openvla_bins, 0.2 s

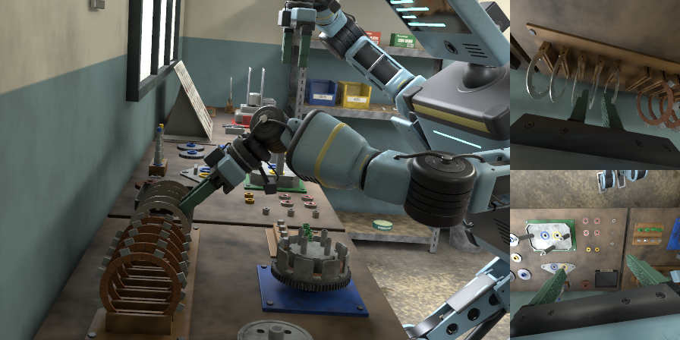R 94 -263 1418, -8 97 24, 27 25 -93, 110. L -123 61 1089, -76 64 12, 5 24 -97, 24. Base. Camera 434, 8 -97 -24

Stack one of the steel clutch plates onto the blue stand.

128 128 128 128 128 128 255 127 129 128 128 128 128 56 128 128 128
